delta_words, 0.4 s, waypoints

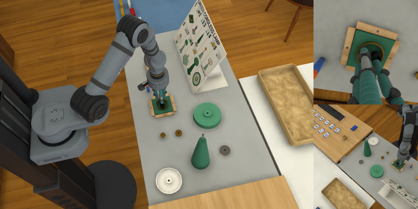R -92 1184 771, 0 100 0, 95 0 -32, 28. Camera 1244, -8 85 52, 100 10 0

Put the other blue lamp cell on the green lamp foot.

R up 20 tipaway 0
